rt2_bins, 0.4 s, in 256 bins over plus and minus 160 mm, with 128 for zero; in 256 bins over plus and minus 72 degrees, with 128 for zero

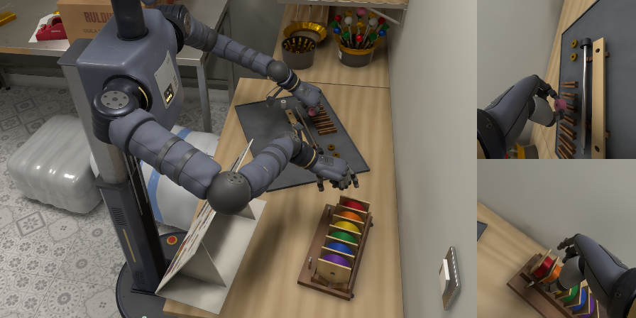R 609 -59 165, 26 1 -97, 96 4 26, 58, tips 15 -3 124, 15 96 126, 6 43 74, -10 40 66, -21 39 59. L 504 384 84, 19 43 -88, -91 41 0, 11, tips 15 -29 124, 16 -64 125, 6 -45 63, -10 -43 56, -22 -42 51. Base. Camera 543 -1005 1170, -17 70 -69, 98 19 -4

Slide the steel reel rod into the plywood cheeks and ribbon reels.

0 128 129 128 128 128 128 101 128 128 128 128 128 128 128 128 128 128 128 128 128 128 128 128 128 128 128 128 128 255 128 128 128 128 128 128 128 128 128 128 128 128 128 128 128 128 128 153
